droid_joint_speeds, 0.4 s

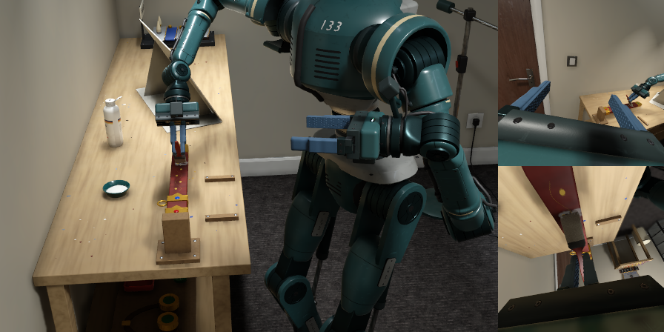R joints 58 92 -96 125 112 -23 -59, 336 -266 153, 34 62 -71, -88 47 0, 10. L joints -3 33 47 130 -72 77 -38, 366 309 436, 67 -74 -7, -74 -66 -13, 110. Torso joints 471. Base. Camera 942 1068 890, -46 -75 -48, -85 53 -2

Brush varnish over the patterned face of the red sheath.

[0.00, 0.11, -0.03, -0.03, 0.28, -0.04, -0.34, 1.00, 0.00, 0.00, 0.00, 0.00, 0.00, 0.00, 0.00, 0.00, 0.000, 0.000, 0.000, 0.000]
